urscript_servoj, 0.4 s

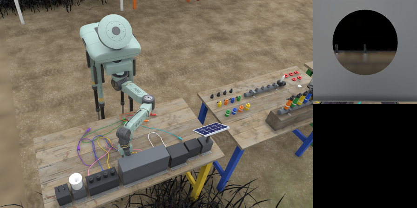R joints -21 99 85 75 -87 -90 -54, 855 -176 883, 21 0 -98, 0 -100 0, 14. Torso joints 598. Base. Camera 1763 -496 2399, -62 34 -71, 42 91 7
servoj([-0.3670, 1.7223, 1.4861, 1.3093, -1.5212, -1.5707, -0.9487])
rq_move(225)
set_torso([0.598])
set_base([0.000, 0.000, 0.0000])

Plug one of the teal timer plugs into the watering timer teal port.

servoj([-0.3845, 1.7211, 1.4796, 1.3465, -1.5102, -1.5671, -0.9683])
rq_move(255)
set_base([0.001, 0.000, 0.0003])
